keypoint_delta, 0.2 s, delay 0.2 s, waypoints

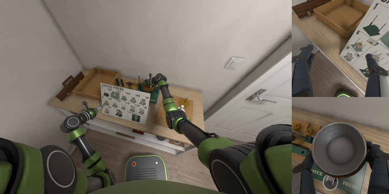R 32 724 683, -8 84 54, 99 1 12, 123, tips 0 -73 146, 12 69 147, -12 67 147. L -391 644 365, -29 67 69, 92 0 38, 126, tips 0 75 145, 12 -74 147, -12 -74 147. Base. Head -3 54. Camera 835, 0 81 59, 100 0 0

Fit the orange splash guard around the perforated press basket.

R500501500496499500505500501t500493496i500508499m500509498 L500499501501501498501502499 B499500500
